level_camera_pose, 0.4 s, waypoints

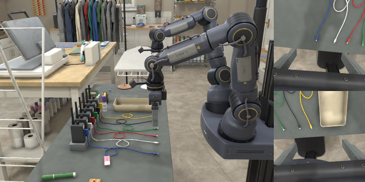R 102 403 1358, 0 100 0, 5 0 100, 110. L 64 452 948, 0 100 0, 5 0 100, 110. Base. Camera 1426, -1 34 94, 100 2 0
R526601590500600500505500600110 L516613487500600500505500600110 B500500500

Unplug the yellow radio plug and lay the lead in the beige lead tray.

B512541482
